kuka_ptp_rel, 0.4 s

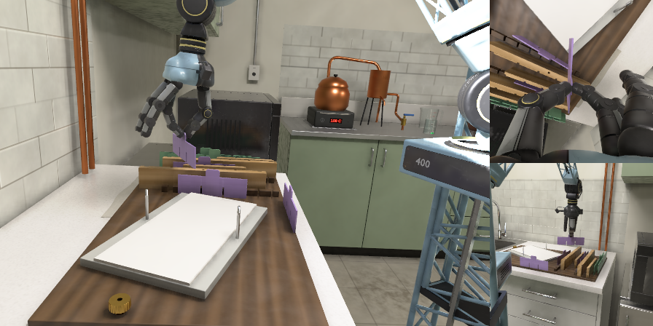R joints 49 29 21 102 -10 46 -27, 633 -360 177, 10 0 -100, 99 4 10, 0, tips 0 -11 175, 30 95 176, 0 8 177, -30 95 176. Torso joints 562. Camera 865 461 331, -42 -87 -26, -90 42 6

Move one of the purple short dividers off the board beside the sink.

PTP_REL {A1 -9.15, A2 1.87, A3 -5.56, A4 -4.18, A5 0.07, A6 0.73, A7 19.89}
GRIP(0.5)
